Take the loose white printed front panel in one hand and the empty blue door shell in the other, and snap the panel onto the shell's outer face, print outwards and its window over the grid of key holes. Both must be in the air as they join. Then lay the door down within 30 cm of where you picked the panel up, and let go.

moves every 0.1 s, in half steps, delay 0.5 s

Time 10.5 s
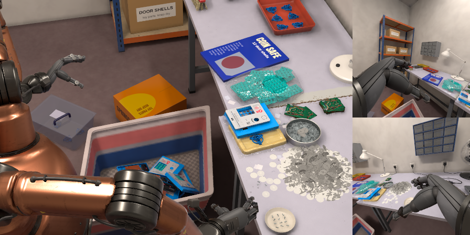C544 R529793472500550586599488508081t513490603i518589604m503590605r489590602e476707410 L418782597591538517501539408081t513510603i518411604m503411605r489410602e359709590

hold
Re497506484
Re492518460
Re486524444
Re483530441
Re483532446
Re480538446
R499500498e479544447
R500500497e476544450
Re476548457
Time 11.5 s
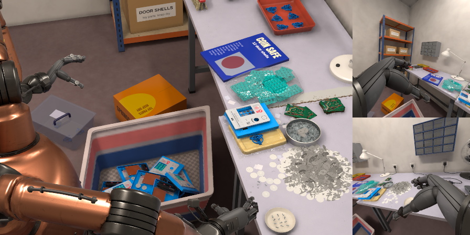C544 R529793472500550586599488508081t513490603i518589604m503590605r489590602e475710402 L418782597591538517501539408081t513510603i518411604m503411605r489410602e359709590

Rt500504501i500496501m500495500r500495500e478546461 Lt500496501i500504501m500505500r500505500
R501496502503502503500t500512501i500488501m500488500r500488500e486528478 L508496506501502502500t500489501i500512501m500512500r500512500
R502494506504502507500t500512501i500487501m500488500r500488500e494514492 L520496514503504503500t500488501i500513501m500512500r500512500
R506490516507504515500t500512500i500489500m500488500r500489500 L537492528505506506500t500494501i500504500m500499500r500505500
R507486523511506519500t500511500i500490500m500489500r500489500 L552492540508508509500t500486500i500506500m500503500r500505500
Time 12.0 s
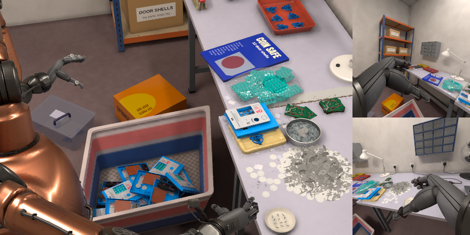C544 R529792472499550586599488508081t513490603i518589604m503590605r489590602e469721388 L418782597591538517501539408081t513510603i518411604m503411605r489410602e359709590

R508484528515506524500t500507500i500497500m500498500r500494500 L566492541509510513500t500499500i500500499m500501500
R509480532519506528500t500503500i500499500m500497500 L576488537510512515500t501486499i500508500m500507499
R509480532518506530500t500509499i500496499m500496499r500498500 L582486528512512514500t500503499i500501500m500503500
R509480532518508530500t501522496i500487498m500492498 L585486517513512515500t500493499i500506500m500503500e548478498
R509480532518508530500t500503500i500498500m500499500 L588486504511514517500t499506500i500497500e546478495
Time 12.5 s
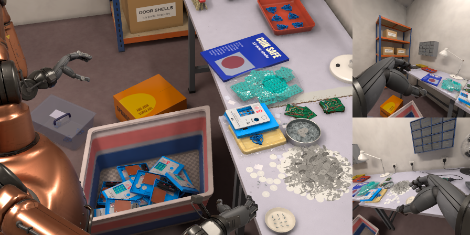C544 R530791474498547588600496505057t513504605i518573606m503574605r490575602e466728383 L424781601590541515497541409065t513499605i518423606m503419605r490422602e362706591

R509478532518508530500t500492501m500501501 L589484493511514517500i500497500
R509480532518508530500 L588484483513514518500
R509480532519508528500i500502500 L585484480514516520500
R507480533519506528500i500501500 L585484480514516520500
R507478533518506530500 L585484483514516517500e573470475
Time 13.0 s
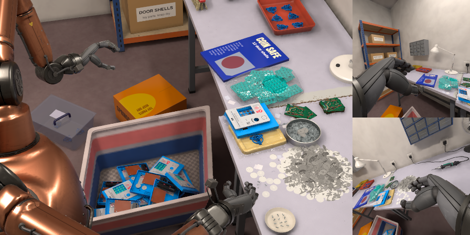C544 R532786482493532594598520500035t513518604i518565605m503567604r490569602e468729386 L443779609586551510482548414051t513491605i518429605m503425605r490425602e376700591

R507480533518508530500 L587484488514516517500e586464466
R510480533518508530500 L591484493514516520500e586464459
R507480533518508530500 L589484500514516520500e580470455
R507480533519508528500 L586484503513516518500e578480452
R507478533519506528500 L588484504514516517500e572484452
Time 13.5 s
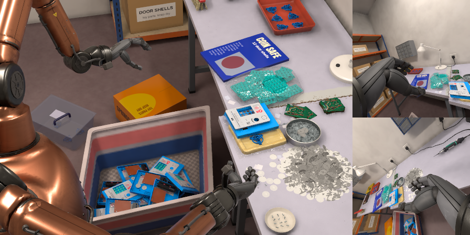C544 R534779493493512599587549500045t513511605i518568605m503568605r490568602e471732390 L469775604576565505459553426056t512495605i518426605m503426605r490425602e391693588

R507480533518506530500 L589484506514514517500e568492453
R507478533518508530500 L589484506513514518500e566498451
R507480533518508530500 L589484506513516518500e566506451
R506480535518508530500 L590484504514516517500e559514458
R506478535518508530500 L590484504514514517500
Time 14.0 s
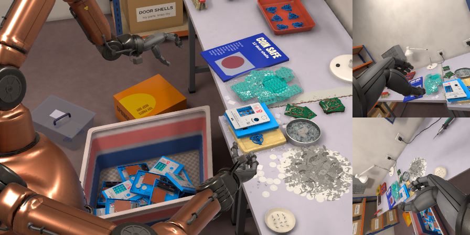C544 R537773502500494600569572504045t513511605i518568605m503568605r490568602e474732397 L493772604564577503439553441056t512495605i518426605m503426605r490425602e414685577

R506478535518508530500 L583488505513514515500
R506478535519506528500 L574488503512514514500
R504478533519506528500 L555492503508510512500
R504478533518508530500 L535492501505506506500
R505480530515508527500 L515494503
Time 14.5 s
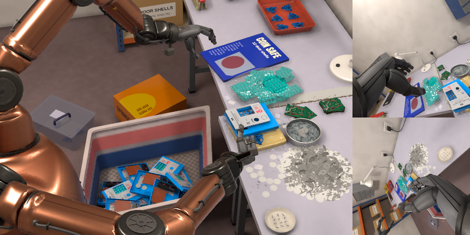C544 R539767511511479597546588513045t513511605i518568605m503568605r490568602e477732404 L518768606551586504423548457056t512495605i518426605m503426605r490425602e432686565

R505482527514506522500 L504498502501500502500
R504486520511504517500
R502492512506502510500
R501494504504502505500
hold
